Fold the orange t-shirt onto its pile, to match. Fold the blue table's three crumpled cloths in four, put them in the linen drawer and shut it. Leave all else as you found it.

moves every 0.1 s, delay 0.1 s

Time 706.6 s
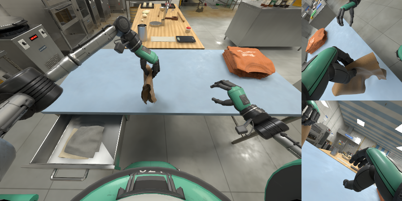C553 R575593331468562572482422559049t515515624i521579626m504579626r488580622l472582609e613564203 L497580351500600500401500511000t517456622i522441625m504441625r487445621l472444609e418550297 E500548

L497500496
L493500493
L491499491
L490499490500501500500
L489499489
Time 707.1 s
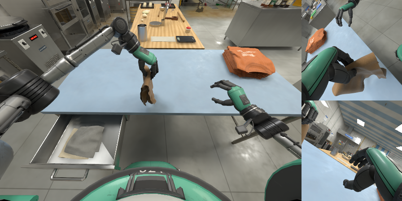C553 R575593331468562572482422559049t515515624i521579626m504579626r488580622l472582609e613564203 L494580348500600500401500511000t517456622i522441625m504441625r487445621l472444609e414551295 E500548

L489500488
L488500487
L487500487499501500500
L486499487
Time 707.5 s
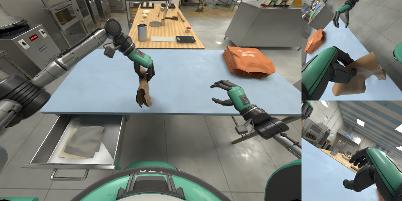C553 R575593331468562572482422559049t515515624i521579626m504579626r488580622l472582609e613564203 L489580343500600500401500512000t517456622i522441625m504441625r487445621l472444609e407553292 E500548

L486500487500501500500
L486500486
L486500485500501500500
L485500484
